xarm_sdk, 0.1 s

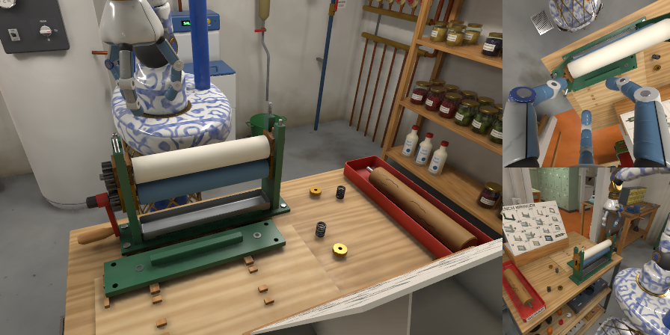R 430 -78 311, 0 3 -100, 81 59 1, 67, tips 0 -41 146, 36 21 147, -36 21 147. Base. Camera 987 -125 519, -77 34 -54, 39 92 2
arm.set_servo_cartesian([429.7, -77.9, 310.6, 179.2, -1.3, 126.0])
arm.set_gripper_position(400)
arm.move_thumb(0.0, -41.4, 146.4)
arm.move_index(35.9, 20.8, 146.6)
arm.move_middle(-35.8, 21.0, 146.6)
base.move(0.0, 0.0, 0.0)

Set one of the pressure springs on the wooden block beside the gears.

arm.set_servo_cartesian([446.6, -27.1, 308.3, 180.0, 0.0, 136.0])
arm.move_thumb(0.0, -42.1, 146.2)
arm.move_index(35.9, 20.9, 146.6)
arm.move_middle(-36.2, 20.6, 146.4)
base.move(0.0, -0.2, 0.0)
